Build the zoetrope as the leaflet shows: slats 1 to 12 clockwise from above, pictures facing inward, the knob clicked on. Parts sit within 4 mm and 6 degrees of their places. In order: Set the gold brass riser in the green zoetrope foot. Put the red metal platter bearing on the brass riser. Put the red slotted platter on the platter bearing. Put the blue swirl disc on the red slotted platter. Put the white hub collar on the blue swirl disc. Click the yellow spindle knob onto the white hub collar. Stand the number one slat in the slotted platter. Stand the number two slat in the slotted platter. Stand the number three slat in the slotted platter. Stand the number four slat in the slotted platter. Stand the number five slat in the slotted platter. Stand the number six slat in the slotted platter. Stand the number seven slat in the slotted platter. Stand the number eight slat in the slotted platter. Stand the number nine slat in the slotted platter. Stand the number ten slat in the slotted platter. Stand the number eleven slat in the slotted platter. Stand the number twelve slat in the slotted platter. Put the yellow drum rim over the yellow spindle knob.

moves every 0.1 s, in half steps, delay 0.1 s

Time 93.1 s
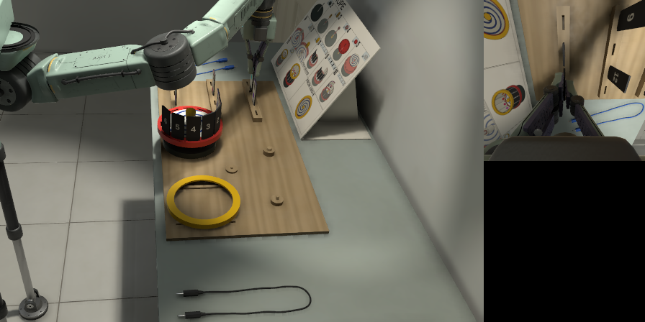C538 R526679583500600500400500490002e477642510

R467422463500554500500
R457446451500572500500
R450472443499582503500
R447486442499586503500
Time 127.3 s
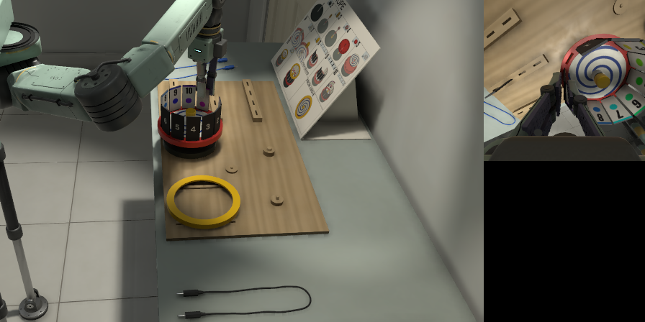C538 R494675540500600500462500408013e453637463

R500496500500500500509
R500478500
R500458500
R501452502500502500500
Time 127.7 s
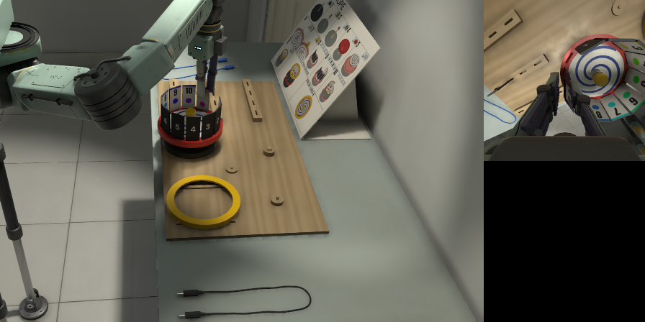C538 R494671540500600500462500408022e453635463

R501460508498506501500
R504480526500520500500
R507498546500534500500
R510514570500552500500
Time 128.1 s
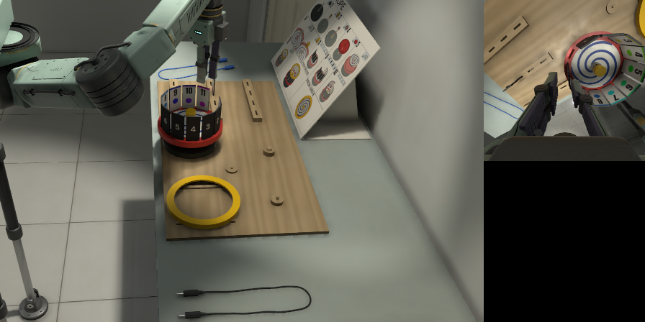C538 R495666545500600500450500414022e455630468

R512524589500566500500
R514532601500576500500e541488575
R515536603500578500500e545502578
R512536595501572497500e539506574
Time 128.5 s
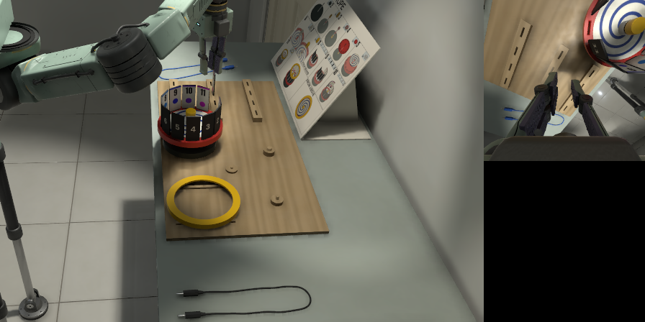C538 R497672565499600499414499450022e463627484

R511532585501566497500e539520567
R510522562501548497500e531522551
R506518542502532499500
R502510520502516499500
